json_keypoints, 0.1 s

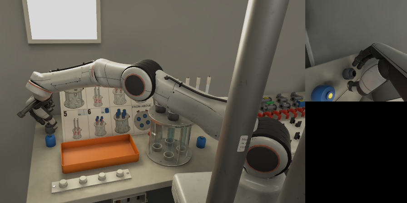R 625 652 51, 29 -29 -91, 71 70 0, 54, tips 21 29 176, 34 104 178, 9 104 177, -14 58 94, -30 56 84. Base. Camera -405 374 642, 89 -16 -42, -15 -99 7
{"arm": {"points": [590.5, 687.2, 160.4, 598.4, 626.5, 50.7, 651.0, 678.5, 50.7], "thumb": [21.1, 28.9, 176.4], "index": [33.9, 104.0, 178.0], "middle": [9.5, 104.4, 177.4], "ring": [-13.9, 57.6, 93.6], "little": [-30.4, 55.6, 84.4]}, "base": [0.0, 0.0, 0.000]}

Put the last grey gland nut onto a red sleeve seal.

{"arm": {"points": [589.8, 687.6, 146.4, 597.6, 626.8, 36.7, 650.6, 679.3, 36.7], "thumb": [21.3, 29.2, 176.5], "index": [33.9, 103.3, 177.9], "middle": [9.4, 104.8, 177.7], "ring": [-13.9, 57.6, 93.5], "little": [-29.6, 55.8, 84.1]}}
